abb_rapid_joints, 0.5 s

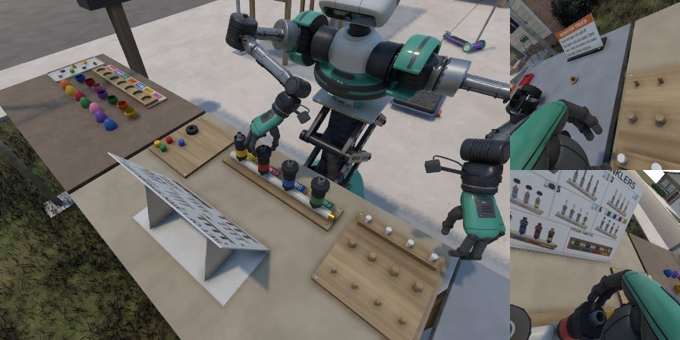R joints 121 20 -104 101 -108 94 -67, 534 -29 134, 0 0 -100, 83 -56 0, 47, tips 13 16 124, 26 76 125, 7 80 126, -10 41 57, -22 41 52. L joints 88 96 -73 112 61 -72 60, 480 512 125, -1 0 -100, -76 -65 1, 39, tips 15 -20 125, 24 -73 125, 6 -73 125, -10 -40 66, -21 -39 59. Torso joints 179. Base. Camera 991 375 699, -48 -48 -73, -67 74 -3
T_ROB_R: MoveAbsJ [120.7,19.9,-104.3,101.2,-108.1,94.0,-66.5], vmax, fine, tool0;
T_ROB_R: g_MoveTo 47.0;
T_ROB_R: Set_thumb [13.1,16.0,124.4];
T_ROB_R: Set_index [25.5,76.2,125.4];
T_ROB_R: Set_middle [7.5,79.6,125.7];
T_ROB_R: Set_ring [-10.3,41.4,57.0];
T_ROB_R: Set_little [-21.6,41.0,51.7];
T_ROB_L: MoveAbsJ [87.7,96.4,-72.9,111.6,61.2,-72.3,60.1], vmax, fine, tool0;
T_ROB_L: g_MoveTo 38.5;
T_ROB_L: Set_thumb [14.9,-19.7,124.6];
T_ROB_L: Set_index [24.0,-73.5,125.1];
T_ROB_L: Set_middle [5.8,-73.0,125.3];
T_ROB_L: Set_ring [-9.7,-40.0,65.8];
T_ROB_L: Set_little [-21.1,-39.3,59.4];
Set_torso [178.8];
Set_base [0.0,0.0,0.0];

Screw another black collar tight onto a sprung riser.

T_ROB_R: MoveAbsJ [123.1,20.3,-102.0,100.4,-105.2,96.3,-68.7], vmax, fine, tool0;
T_ROB_R: g_MoveTo 64.5;
T_ROB_R: Set_thumb [13.8,5.6,124.4];
T_ROB_R: Set_index [24.3,86.9,125.4];
T_ROB_R: Set_middle [6.9,89.2,125.6];
T_ROB_R: Set_ring [-9.8,40.4,59.5];
T_ROB_R: Set_little [-21.6,41.0,53.7];
T_ROB_L: Set_thumb [15.0,-19.2,124.6];
T_ROB_L: Set_little [-21.3,-39.2,59.3];
Set_base [-0.1,0.0,0.0];
